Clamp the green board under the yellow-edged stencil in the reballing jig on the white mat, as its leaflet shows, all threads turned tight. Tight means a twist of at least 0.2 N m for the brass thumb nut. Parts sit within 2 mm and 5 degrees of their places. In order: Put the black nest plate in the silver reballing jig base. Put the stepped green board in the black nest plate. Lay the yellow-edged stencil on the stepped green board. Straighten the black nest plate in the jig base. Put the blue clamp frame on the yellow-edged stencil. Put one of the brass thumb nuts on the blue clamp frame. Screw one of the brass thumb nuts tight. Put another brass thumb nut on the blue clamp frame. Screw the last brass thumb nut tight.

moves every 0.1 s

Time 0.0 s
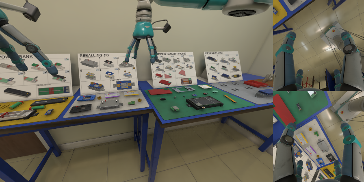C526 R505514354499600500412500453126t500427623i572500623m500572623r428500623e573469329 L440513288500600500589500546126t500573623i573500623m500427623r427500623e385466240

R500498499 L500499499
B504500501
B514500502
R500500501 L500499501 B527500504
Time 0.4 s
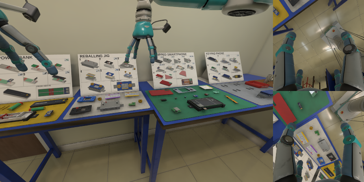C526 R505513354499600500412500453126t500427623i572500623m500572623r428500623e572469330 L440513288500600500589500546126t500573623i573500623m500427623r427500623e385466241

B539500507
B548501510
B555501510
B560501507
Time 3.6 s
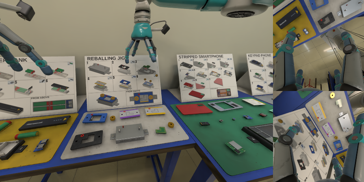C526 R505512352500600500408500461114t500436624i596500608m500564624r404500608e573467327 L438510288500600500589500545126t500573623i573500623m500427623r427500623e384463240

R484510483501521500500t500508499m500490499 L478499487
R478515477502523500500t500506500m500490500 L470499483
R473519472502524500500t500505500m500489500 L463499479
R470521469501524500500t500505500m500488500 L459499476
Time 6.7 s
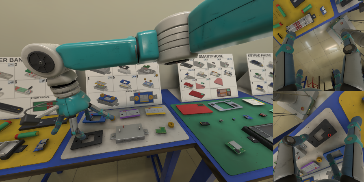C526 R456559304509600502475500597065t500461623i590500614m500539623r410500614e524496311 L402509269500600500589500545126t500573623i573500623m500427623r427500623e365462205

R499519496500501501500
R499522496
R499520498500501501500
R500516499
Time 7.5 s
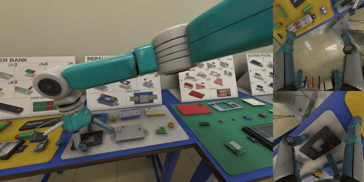C526 R456572303507600502477500597065t500461623i590500614m500539623r410500614e522502307 L401510269500600500589500545126t500573623i573500623m500427623r427500623e365462205

hold
Rt500504500i506500495m500496500r494500495
Rt500512500m500488500
Rt500512500
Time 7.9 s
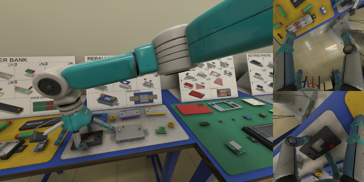C526 R456572303507600502477500597051t500468623i594500611m500533623r406500611e523502307 L402510269500600500589500545126t500573623i573500623m500427623r427500623e365462205

Rt500506500i503500497m500495500r497500497
Rt500505499i501500499m500493499r499500499
Rt500508498i498500502m500489497r502500502
Rt500508497i496500503m500488496r504500503
R501498499t500508497i495500504m500487496r505500504
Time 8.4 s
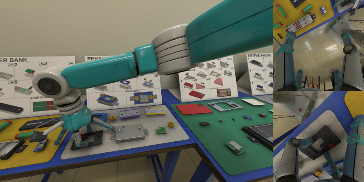C526 R456571303507600502477500597042t500473623i593500611m500528623r407500611e523502307 L402510269500600500589500545126t500573623i573500623m500427623r427500623e365462205

R501495499t500509497i495500504r505500504
R500489500i495500504r505500504
R501484500i495500503r505500503
R505478500
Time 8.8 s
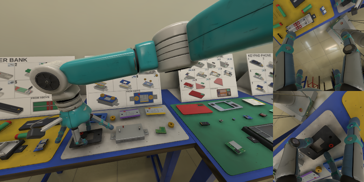C526 R456568303507600502477500597042t500473623i586500617m500528623r414500617e523500308 L401510269500600500589500545126t500573623i573500623m500427623r427500623e365462205

R512474501501501500500
R527478504500502500500i495500503r504500502
R542484506500503499500i494500503r506500503
R550492508500503499500
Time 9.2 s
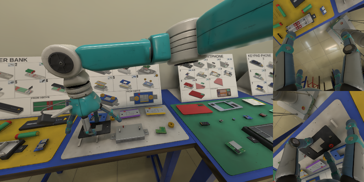C526 R467559305508600502479500598042t500473623i581500619m500528623r419500619e534498316 L402510269500600500589500545126t500573623i573500623m500427623r427500623e366462205

R550496508500502500500i496500502r505500503e546498518
R545498506500502500500i496500502r504500502
R538499505500503499500
R529500504
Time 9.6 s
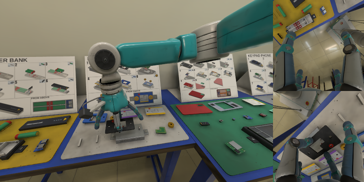C526 R487558308508600502483499599042t500473623i576500622m500528623r424500622e553497322 L402510269500600500589500545126t500573623i573500623m500427623r427500623e365462205

R519500503500502500500
R511502501500502500500
R505503500
R502502500
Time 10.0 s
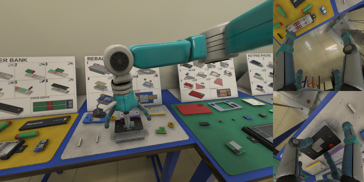C526 R492560309508600502485499599042t500473623i575500622m500528623r424500622e559498323 L402510269500600500589500545126t500573623i573500623m500427623r427500623e365462205

hold
hold
R500499499
hold
hold
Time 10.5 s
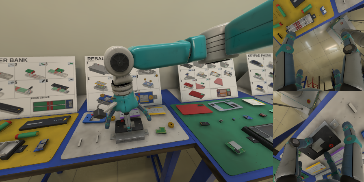C526 R492560309508600502485499599042t500473623i575500622m500528623r424500622e559498323 L402510269500600500589500545126t500573623i573500623m500427623r427500623e365462205

R501503500
R501506501
R501506500
R501504499500500501500
